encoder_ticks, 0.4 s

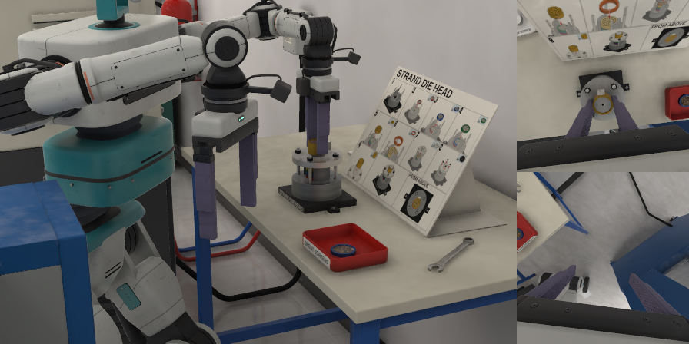R joints 111 57 -95 89 -79 103 -147, 480 -345 225, 0 0 -100, 0 -100 0, 128. L joints 101 71 -95 120 96 -94 94, 379 317 130, 0 1 -100, 71 -70 0, 43. Torso joints 284. Base. Camera 1018 -1433 706, -39 86 -32, 91 40 -2
3308,2693,971,3065,1153,3217,381,128,3198,2858,972,3415,3138,983,3121,43,284,0,0,2048

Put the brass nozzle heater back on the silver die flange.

3308,2693,970,3065,1153,3217,381,128,3188,2861,969,3417,3129,994,3121,62,284,0,0,2048
